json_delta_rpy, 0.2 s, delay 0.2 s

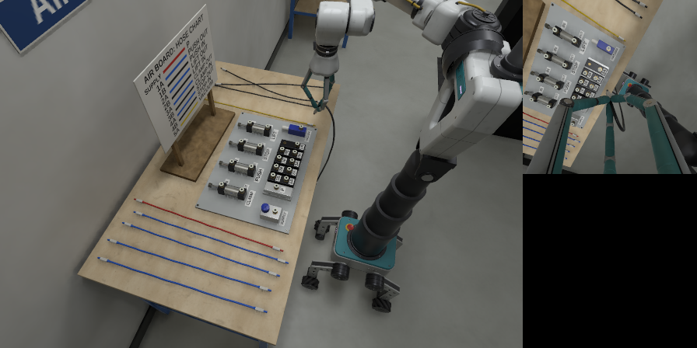R 380 -69 1150, -4 -2 -100, -100 4 4, 4, tips 0 -7 199, 7 4 200, -8 5 200. Base. Camera 331 692 1841, 17 -53 -83, -95 -30 -1

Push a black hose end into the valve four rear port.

{"arm": {"position": {"x": 17.9, "y": 5.6, "z": -23.8}, "grip": 0.00}}
